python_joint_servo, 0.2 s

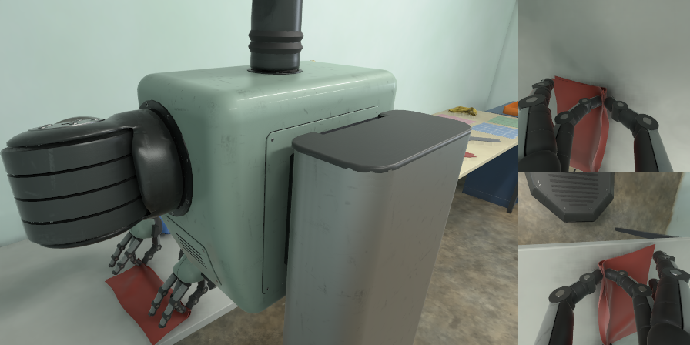R joints 83 16 -127 115 -40 -22 84, 337 5 28, 1 27 -96, -6 96 27, 0, tips 0 -10 144, 23 78 145, 0 8 146, -23 78 145. L joints 79 -18 -131 36 -71 15 -116, 578 11 26, 0 26 -97, 6 -96 -26, 1, tips 0 9 143, 23 -79 145, 0 -9 146, -23 -89 140. Torso joints 802. Base. Camera -267 307 684, 68 -61 -41, -66 -75 2
right.servo_j([1.451, 0.286, -2.209, 2.008, -0.691, -0.391, 1.475])
right.gripper.move(0.000)
right.move_thumb(0.000, -0.010, 0.144)
right.move_index(0.023, 0.078, 0.145)
right.move_middle(0.000, 0.008, 0.146)
right.move_ring(-0.023, 0.078, 0.145)
left.servo_j([1.372, -0.321, -2.282, 0.635, -1.241, 0.257, -2.020])
left.gripper.move(0.001)
left.move_thumb(0.000, 0.009, 0.143)
left.move_index(0.023, -0.079, 0.145)
left.move_middle(0.000, -0.009, 0.146)
left.move_ring(-0.023, -0.089, 0.140)
torso.move(0.802)
base.move(0.000, 0.000, 0.000)

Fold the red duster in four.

right.servo_j([1.451, 0.285, -2.208, 2.008, -0.691, -0.389, 1.475])
right.move_thumb(0.000, 0.011, 0.132)
right.move_middle(0.000, -0.027, 0.123)
right.move_ring(-0.023, 0.079, 0.145)
left.servo_j([1.373, -0.320, -2.281, 0.638, -1.240, 0.255, -2.018])
left.gripper.move(0.000)
left.move_thumb(0.000, -0.012, 0.132)
left.move_index(0.023, -0.078, 0.145)
left.move_middle(0.000, 0.026, 0.123)
